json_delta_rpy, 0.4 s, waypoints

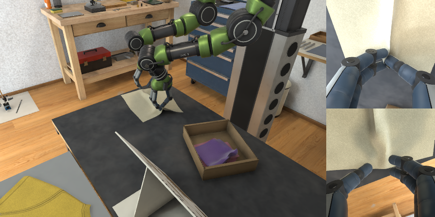R 376 -280 38, 14 -2 -99, 98 -13 14, 27, tips 0 -22 146, 12 22 147, -12 21 146. L 409 -79 39, 13 -2 -99, -98 14 -13, 0, tips 0 15 143, 12 3 144, -12 5 144. Base. Camera 826 645 617, -43 -70 -58, -86 51 1

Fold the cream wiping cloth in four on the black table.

{"right": {"position": {"x": 0.0, "y": 0.0, "z": -0.2}, "rotation": {"roll": 0.0, "pitch": 0.0, "yaw": 0.4}, "grip": 0.32, "thumb": {"thumb_x": 0.0, "thumb_y": -6.5, "thumb_z": -0.1}, "index": {"index_x": 0.0, "index_y": 6.5, "index_z": -0.1}, "middle": {"middle_x": 0.0, "middle_y": 6.6, "middle_z": -0.1}}, "left": {"position": {"x": -1.4, "y": 0.1, "z": 8.6}, "rotation": {"roll": -0.5, "pitch": -1.8, "yaw": 0.2}, "thumb": {"thumb_x": 0.0, "thumb_y": -12.0, "thumb_z": -5.0}, "index": {"index_x": 0.0, "index_y": 9.3, "index_z": -5.1}, "middle": {"middle_x": 0.0, "middle_y": 9.3, "middle_z": -5.2}}, "base": {"forward": -0.2, "left": 0.2, "turn_left": 0.0}}
